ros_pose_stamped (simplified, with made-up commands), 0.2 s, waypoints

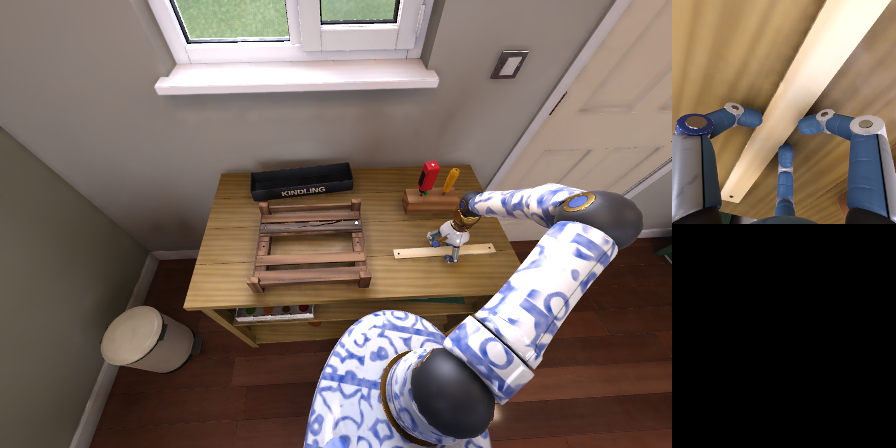R 529 -138 2, 0 0 -100, 97 23 0, 39, tips 0 -34 135, 20 14 131, -20 14 131. Base. Camera 11 163 810, 57 10 -82, 17 -99 0
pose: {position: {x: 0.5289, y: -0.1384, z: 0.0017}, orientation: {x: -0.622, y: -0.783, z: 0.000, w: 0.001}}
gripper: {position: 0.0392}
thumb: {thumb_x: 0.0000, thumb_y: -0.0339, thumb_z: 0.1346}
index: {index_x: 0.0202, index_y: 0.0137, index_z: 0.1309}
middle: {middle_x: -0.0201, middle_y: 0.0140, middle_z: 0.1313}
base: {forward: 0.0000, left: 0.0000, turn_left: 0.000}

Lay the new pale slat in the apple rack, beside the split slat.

pose: {position: {x: 0.5291, y: -0.1384, z: 0.0045}, orientation: {x: -0.622, y: -0.783, z: -0.002, w: -0.001}}
gripper: {position: 0.0236}
thumb: {thumb_x: 0.0000, thumb_y: -0.0281, thumb_z: 0.1338}
index: {index_x: 0.0182, index_y: 0.0097, index_z: 0.1299}
middle: {middle_x: -0.0171, middle_y: 0.0091, middle_z: 0.1293}
base: {forward: -0.0002, left: 0.0001, turn_left: 0.000}
